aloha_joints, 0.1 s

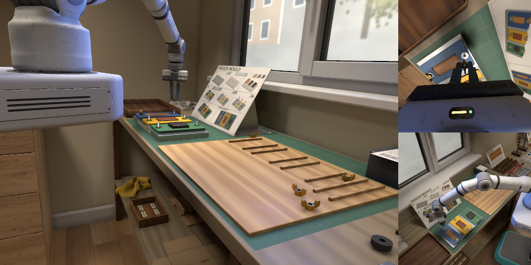R joints -34 69 55 0 57 -15, 655 396 115, -1 0 -100, 75 -66 0, 15. Torso joints 610. Base. Camera -95 -633 270, 64 73 -24, 76 -65 5
[-0.587, 1.199, 0.955, 0.004, 0.993, -0.266, 0.13, 0.610, 0.000, 0.000, 0.000]

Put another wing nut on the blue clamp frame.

[-0.587, 1.226, 0.941, 0.004, 0.980, -0.266, 0.00, 0.610, 0.000, 0.000, 0.000]
